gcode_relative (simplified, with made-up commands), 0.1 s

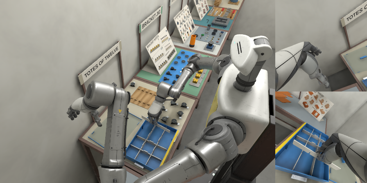R 423 -56 107, -2 8 -100, 23 97 7, 0, tips 17 42 135, 26 58 136, 7 58 135, -10 45 64. L 601 306 490, 0 0 -100, -100 0 0, 104, tips 9 10 133, 25 -112 135, 6 -113 135, -11 -113 131. Base. Camera 185 668 1133, 32 -64 -70, -91 -41 -3

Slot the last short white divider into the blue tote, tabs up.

T1 G91 G1 X-3.6 Y4.9 Z-6.3 A-0.2 B-0.2 C1.2 S0.0
T2 G91 G1 X0.1 Y0.5 Z-0.2
